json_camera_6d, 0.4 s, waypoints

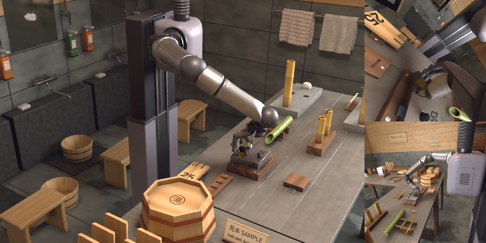R 212 115 1579, 0 89 45, -64 -34 69, 26, tips 12 20 105, 20 58 106, 5 59 106, -8 34 55. Base. Camera 874, 0 -90 -44
{"arm": {"position": [0.212, 0.115, 1.579], "rotation": [-0.767, 0.290, -0.572, -0.641, -0.343, 0.686], "gripper": 0.026, "thumb": [0.012, 0.020, 0.105], "index": [0.020, 0.058, 0.106], "middle": [0.005, 0.059, 0.106], "ring": [-0.008, 0.034, 0.055]}, "base": [0.000, 0.000, 0.000]}

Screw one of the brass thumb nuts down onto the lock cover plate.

{"arm": {"position": [0.212, 0.116, 1.579], "rotation": [-0.277, 0.431, -0.859, -0.961, -0.123, 0.248], "gripper": 0.005, "thumb": [0.012, 0.025, 0.105], "index": [0.020, 0.051, 0.106], "middle": [0.005, 0.053, 0.106], "ring": [-0.008, 0.034, 0.055]}, "base": [0.000, 0.000, 0.000]}
